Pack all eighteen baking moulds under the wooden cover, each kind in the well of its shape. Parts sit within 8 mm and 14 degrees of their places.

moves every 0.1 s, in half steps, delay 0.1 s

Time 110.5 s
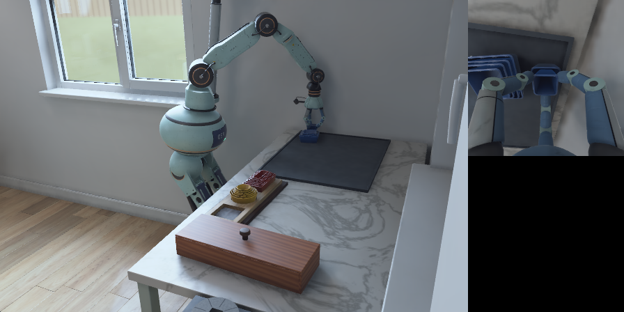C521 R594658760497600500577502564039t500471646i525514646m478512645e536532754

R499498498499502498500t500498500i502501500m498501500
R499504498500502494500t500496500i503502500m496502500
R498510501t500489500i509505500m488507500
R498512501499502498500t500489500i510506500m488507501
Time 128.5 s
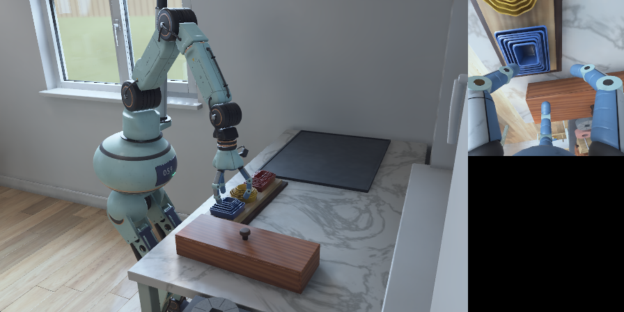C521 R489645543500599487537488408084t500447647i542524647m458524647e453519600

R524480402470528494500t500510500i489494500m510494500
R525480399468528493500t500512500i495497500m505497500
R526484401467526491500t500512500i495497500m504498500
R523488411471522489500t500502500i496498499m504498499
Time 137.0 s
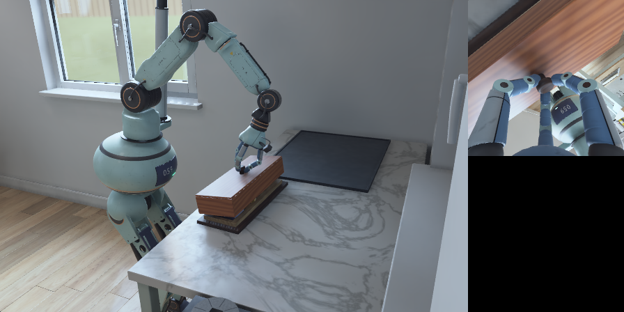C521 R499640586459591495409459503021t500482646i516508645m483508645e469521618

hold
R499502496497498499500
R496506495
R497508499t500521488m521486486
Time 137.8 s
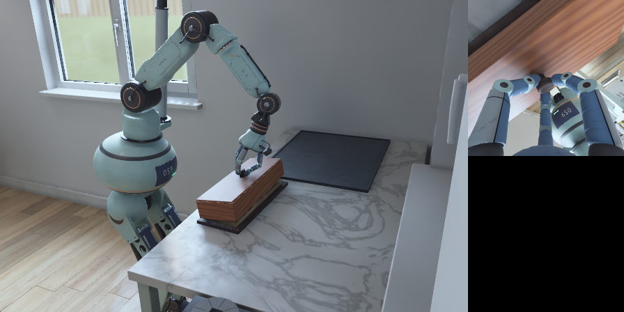C521 R499642585460591494409460502021t500482646i516508645m483509645e469522617

R505504502
R503504501
R503506501498500501500
R504506501499500504500
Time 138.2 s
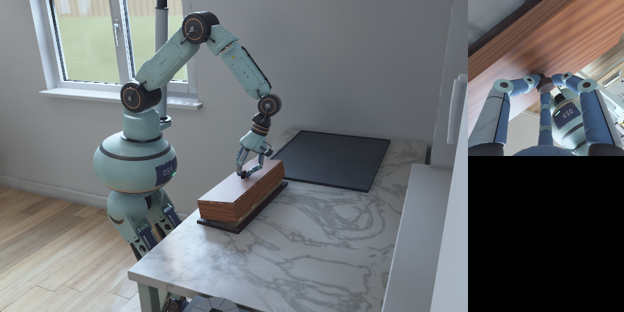C521 R500644586460591493408460503021t500482646i516508645m483509645e470523617

R508506499501500508500
R509508497502500510500
R509510497504500511500
R509512495507500512500
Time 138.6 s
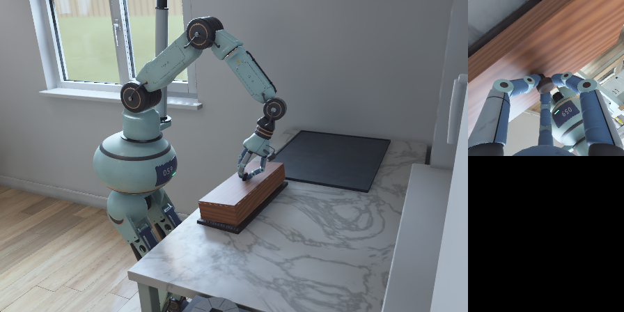C521 R501646585454589494411454502021t500482646i517508645m483509645e474527617

R509512495507500512500
R503508497503500508500
hold
hold
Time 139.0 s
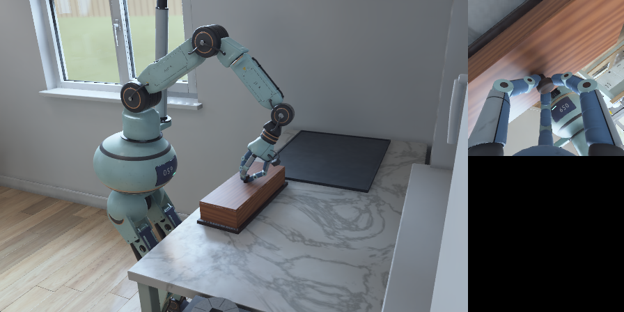C521 R502648584448585498415448500021t500482645i517509645m484509645e478534614

R491498499498500494500
R483492500495500487500
R475482502493500481500i479486487m520486488
R474470503493500481500
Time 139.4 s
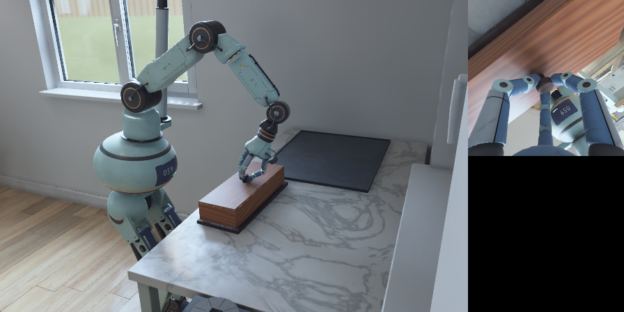C521 R501647584453588496412453501021t500481646i517507645m484507644e475530615

R480464503i480489488m519488489
R491464499498500494500
R496476495i483490489m522490487
R495488493
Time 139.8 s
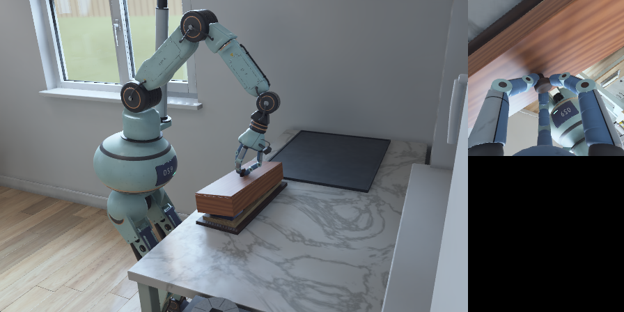C521 R498641586460591493408460502021t500479646i514506644m481506645e469521618

R495492493500502500500
R499496498
Rt500522488i481488488m521486487
R501498502
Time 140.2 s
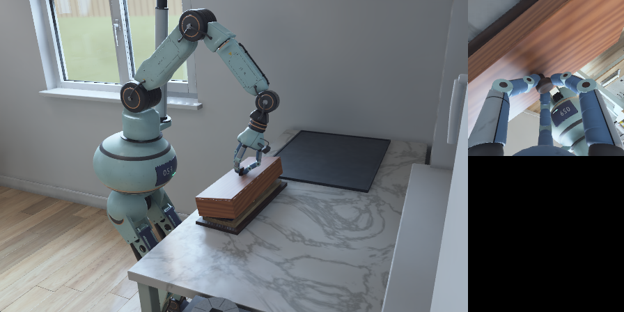C521 R498640585460591494409460503021t500481646i516507645m483508645e468521618

hold
hold
R501498502
hold
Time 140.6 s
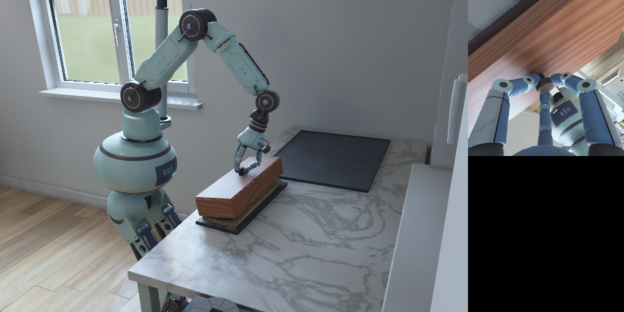C521 R498640585460591494408460503021t500481646i516507645m483508645e468521618

hold
hold
R503496508
R507494512
R506494511499502498500
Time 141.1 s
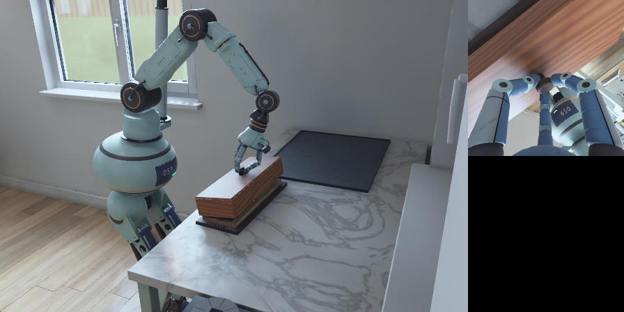C521 R498640586460591494408460503021t500481646i516507645m483508645e468521618

R505494507
R501494504
hold
hold
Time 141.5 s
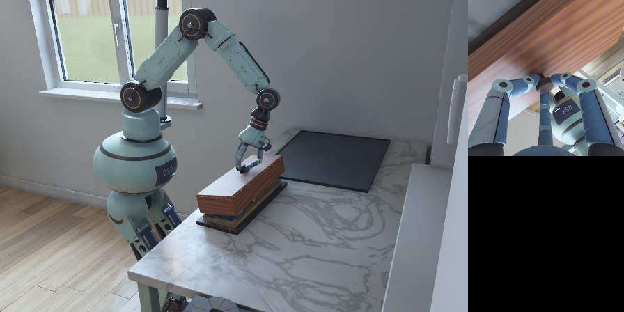C521 R499639587460592494408460504021t500481646i516507645m483508645e468520619

hold
hold
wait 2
R499498498
hold
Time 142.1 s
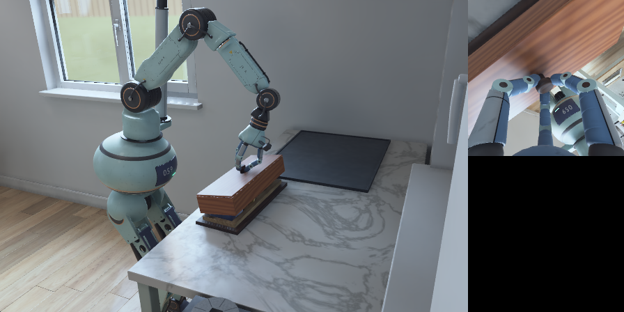C521 R499639587460592494408460504021t500481646i516507645m483508645e468520619

hold
hold
R498498494
R494498489500498500500
R491498486
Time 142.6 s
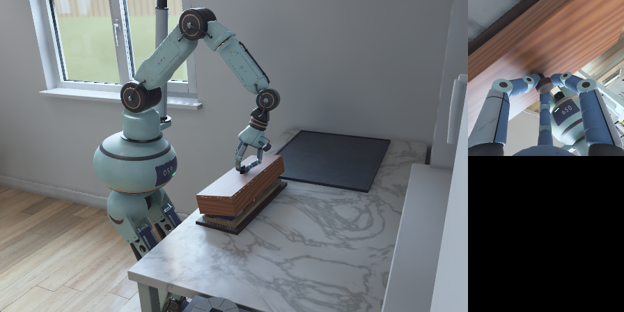C521 R498639586460592494408460504021t500481646i516507645m483508645e468520619

R491496488
R495496493
hold
hold
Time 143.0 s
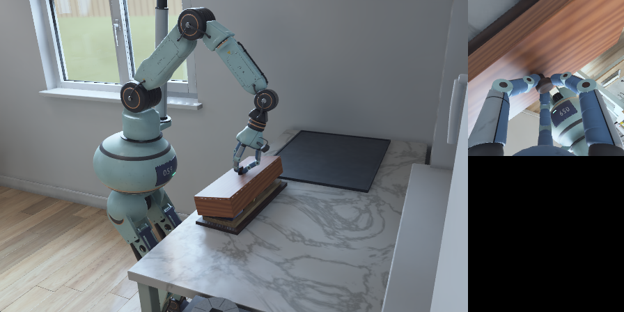C521 R497639584460592494408460503021t500481646i516507645m483508645e467520618

R499504498
R499508496502500499500
R499510498
R503510501t499523488i482488489m520486487
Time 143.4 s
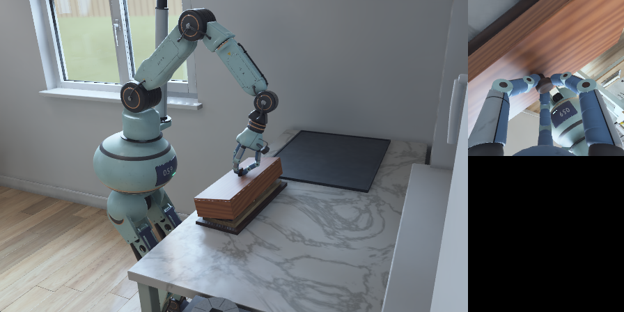C521 R497641584460592494408461503021t500481646i516507645m483508645e467520617

R505506502
R507504502
R507504502
R505504502
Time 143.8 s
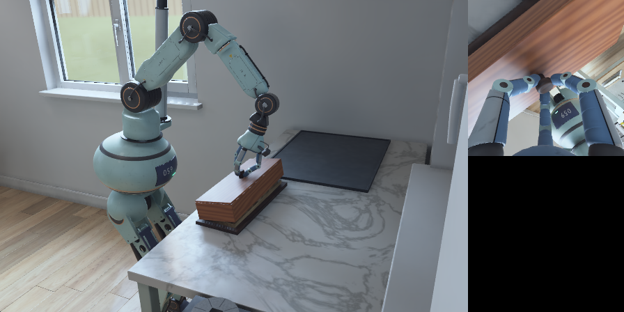C521 R498643584460592494408460503021t500481646i516507645m483508645e469522617

R503504503
R503506501498500501500
R504506501499500503500
R506506500500500506500
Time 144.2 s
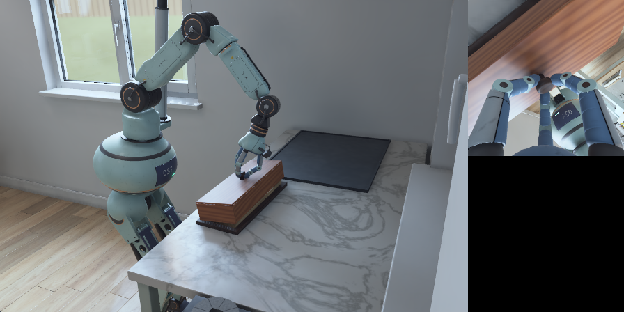C521 R498644584460591494408460503021t500481646i516507645m483508645e470523617

R509508497503500509500
R511510496505500513500
R509512495505500513500
R507512495506500511500
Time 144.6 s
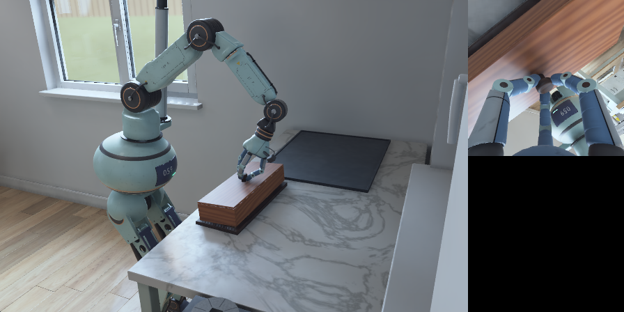C521 R500646584452588496412452501021t500481646i516507645m483508645e474528615

R503508497505500507500
R499504498
hold
hold
R497502499498500501500t500512494i490493495m511492494
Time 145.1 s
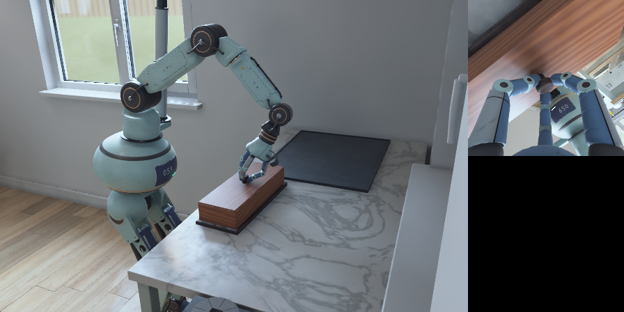C521 R501647583449586499414449500021t500482646i516507645m483508645e477533614

R497500499t500499500i499500500m501500500
R497498499500500500500t500498500i502501500m498501500
R497496499t500497500i503502500m497502500
R499492498t500490500i509506500m491506500
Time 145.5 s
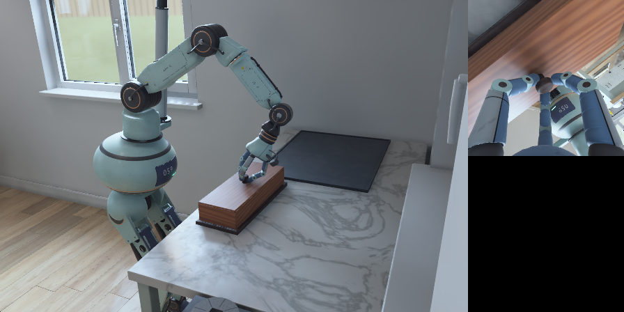C521 R501647583448586498414448500025t500479646i518508645m481509645e477533614

R500488500t500480499i516511501m484510501
R503482501t500481499m487509501
R506472500t500491500
R513448500t500499501
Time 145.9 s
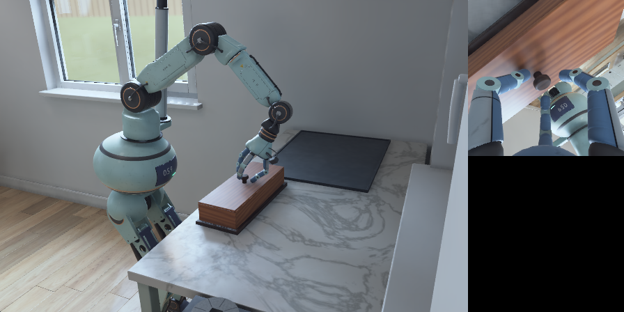C521 R501645583449586498414449500058t500460646i531517646m469517646e476531614

R517426500t500502501
R518414502i501501500
R515418501
R513438500
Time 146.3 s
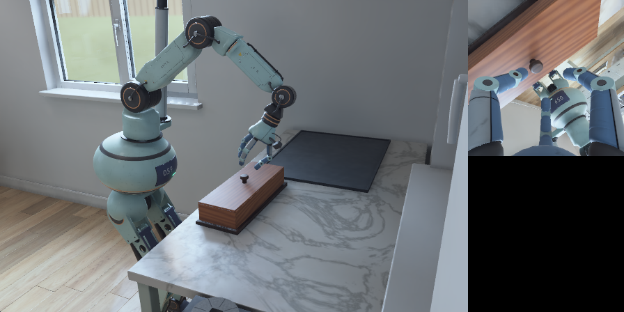C521 R504630583449586498414449500063t500460647i534519646m466519646e472526617

R509464501
R504484501
hold
hold
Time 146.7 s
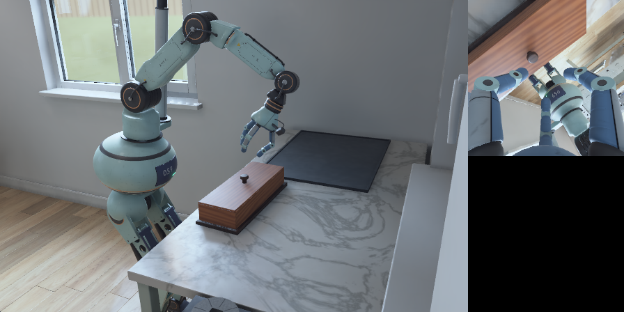C521 R506621583449586498414449500063t500460647i534520646m466519646e471523618

hold
hold
hold
hold
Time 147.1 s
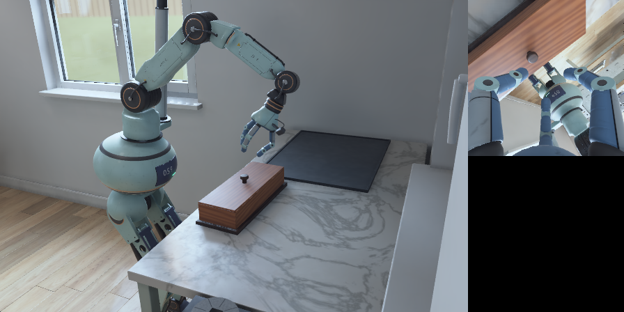C521 R506621583449586498414449500063t500460647i534520646m466519646e471523618

hold
hold
hold
hold
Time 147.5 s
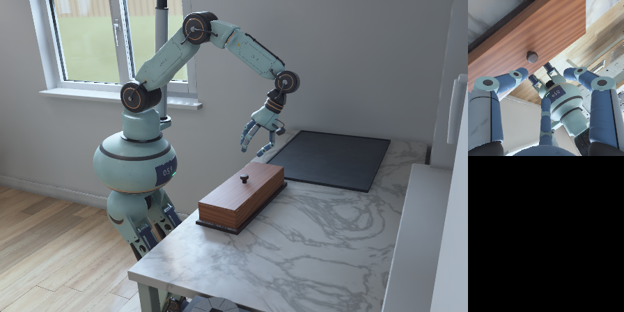C521 R506621583449586498414449500063t500460647i534520646m466519646e471523618

done
